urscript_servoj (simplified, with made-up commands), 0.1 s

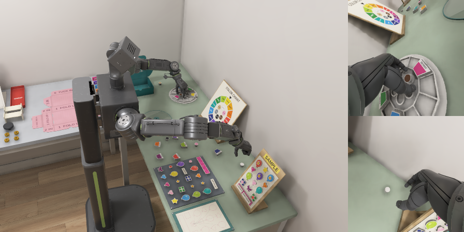R joints -63 144 33 88 76 -27 65, 633 -267 122, 0 0 -100, 100 -1 0, 26, tips 13 12 104, 13 66 105, 5 36 63, -8 33 56, -18 33 50. L joints 50 64 -60 61 116 -63 -79, 520 442 18, 0 0 -100, -51 86 0, 26, tips 13 -12 104, 13 -66 106, 5 -36 63, -8 -34 55, -18 -33 49. Torso joints 730. Base. Camera -49 -1219 1265, 24 74 -64, 96 -27 5
right: servoj([-1.0976, 2.5059, 0.5673, 1.5300, 1.3286, -0.4771, 1.1342])
right: rq_move(172)
right: set_thumb([0.013, 0.012, 0.104])
right: set_index([0.013, 0.066, 0.105])
right: set_middle([0.005, 0.036, 0.063])
right: set_ring([-0.008, 0.033, 0.056])
right: set_little([-0.018, 0.033, 0.050])
left: servoj([0.8737, 1.1086, -1.0545, 1.0605, 2.0238, -1.1079, -1.3736])
left: rq_move(172)
left: set_thumb([0.013, -0.012, 0.104])
left: set_index([0.013, -0.066, 0.106])
left: set_middle([0.005, -0.036, 0.063])
left: set_ring([-0.008, -0.034, 0.055])
left: set_little([-0.018, -0.033, 0.049])
set_torso([0.730])
set_base([0.000, 0.000, 0.0000])

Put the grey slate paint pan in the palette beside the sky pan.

right: rq_move(170)
right: set_middle([0.006, 0.036, 0.062])
left: servoj([0.8772, 1.1133, -1.0538, 1.0684, 2.0222, -1.1105, -1.3668])
left: rq_move(173)
left: set_little([-0.017, -0.033, 0.050])
